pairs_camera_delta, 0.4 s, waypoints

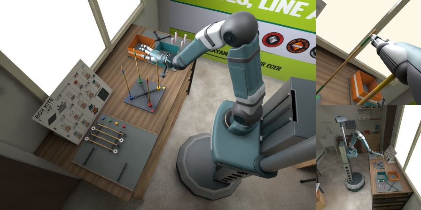R -33 -243 1055, -27 18 95, -64 -77 -4, 30, tips 55 104 74, 27 143 97, 4 153 102. Base. Camera 1076, -3 -48 -88

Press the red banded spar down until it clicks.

position x=-13 y=+17 z=-38 rotation rx=+1.4 ry=+0.0 rz=-0.1 grip=+1 thumb thumb_x=+0 thumb_y=+0 thumb_z=+0 index index_x=+0 index_y=+0 index_z=+0 middle middle_x=+0 middle_y=+0 middle_z=+0 | base forward=+0 left=+0 turn_left=+0.0
